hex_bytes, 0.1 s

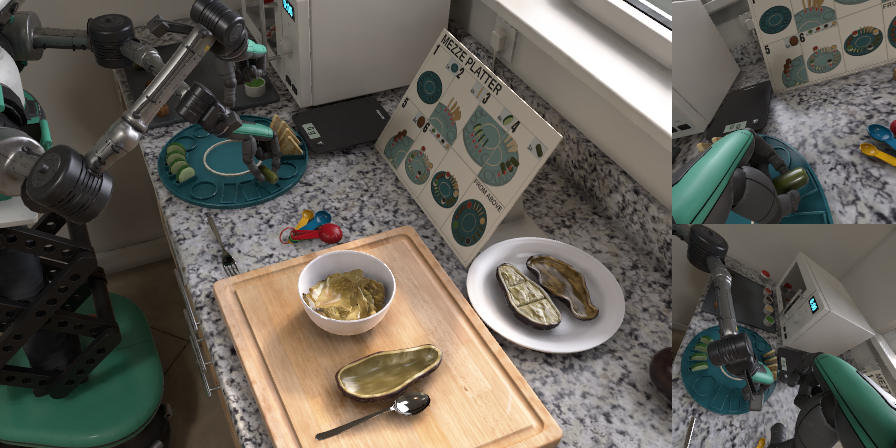R -178 683 1087, 0 100 0, 12 0 99, 29, tips 16 16 107, 16 78 108, 6 43 75, -10 41 66, -21 39 59. L -146 933 1183, 19 96 -22, -76 1 -65, 10, tips 16 -29 124, 15 -62 126, 7 -44 66, -10 -42 59, -21 -40 53. Base. Camera 973, 0 67 74, 100 0 0

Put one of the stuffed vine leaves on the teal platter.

800800800800800800B2A8008008008008008008008008008008008008008008007F27F8835800800800FFF800800800800800800800800800800800800800800800800800800
